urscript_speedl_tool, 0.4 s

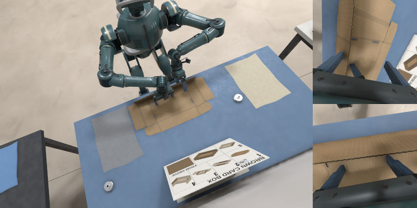R -58 981 486, 1 100 -1, 89 0 46, 110. L 57 909 543, 19 87 -46, 34 -49 -80, 110. Base. Camera 1776, -10 90 42, 99 11 0

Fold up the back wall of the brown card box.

speedl(in_tool([0.000, 0.000, 0.000, 0.00, 0.00, 0.00]), a=5) # right
rq_move(0) # right
speedl(in_tool([-0.001, -0.027, -0.026, 0.00, 0.00, 0.00]), a=5) # left
rq_move(1) # left
set_base([0.000, 0.000, 0.000])
